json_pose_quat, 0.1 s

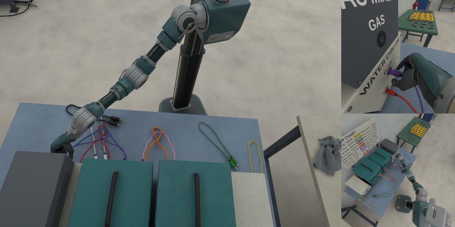R 424 -814 139, 55 -17 -81, -30 -95 0, 18, tips 15 24 124, 15 70 125, 7 43 70, -10 41 61, -22 40 55. Base. Camera 819 -538 1108, -44 22 -87, 31 95 8
{"arm": {"position": [0.424, -0.814, 0.139], "rotation": [0.046, 0.941, -0.145, 0.302], "gripper": 0.018, "thumb": [0.015, 0.024, 0.124], "index": [0.015, 0.070, 0.125], "middle": [0.007, 0.043, 0.070], "ring": [-0.010, 0.041, 0.061], "little": [-0.022, 0.040, 0.055]}, "base": [0.000, 0.000, 0.000]}

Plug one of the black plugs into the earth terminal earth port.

{"arm": {"position": [0.417, -0.812, 0.149], "middle": [0.007, 0.044, 0.073], "ring": [-0.010, 0.040, 0.065], "little": [-0.021, 0.040, 0.059]}}
